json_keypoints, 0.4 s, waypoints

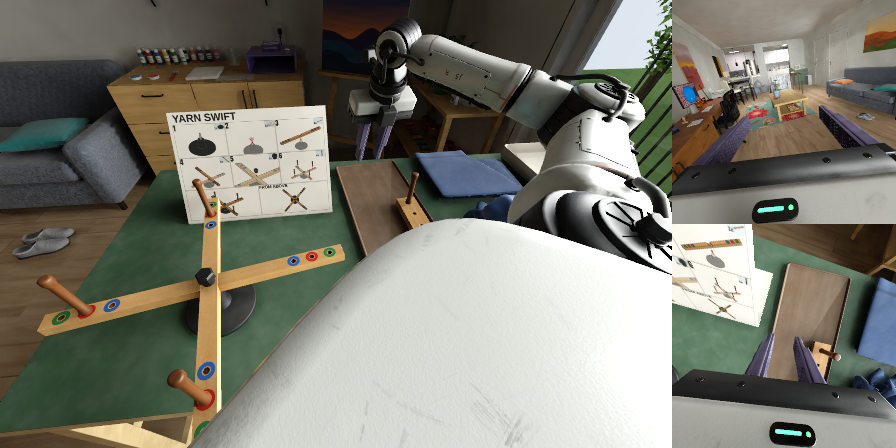R 398 -610 201, 24 -19 -95, -64 -77 -1, 36. L 2 657 388, 90 42 -7, 42 -91 0, 128. Base. Head -55 44. Camera 117 -67 538, 41 -59 -69, -82 -57 0
{"right": {"points": [368.8, -587.3, 315.6, 415.6, -588.2, 201.6, 379.5, -631.4, 201.0]}, "left": {"points": [-106.6, 606.1, 396.7, 33.1, 590.0, 387.9, -29.7, 724.0, 388.4]}, "base": [0.0, 0.0, 0.000], "head": [-0.960, 0.767]}

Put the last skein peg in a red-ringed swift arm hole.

{"right": {"points": [286.3, -677.8, 291.9, 331.7, -683.4, 177.5, 291.5, -722.7, 177.3]}, "left": {"points": [-106.9, 606.1, 396.6, 32.9, 590.0, 387.8, -30.0, 724.0, 388.3]}, "head": [-0.958, 0.767]}
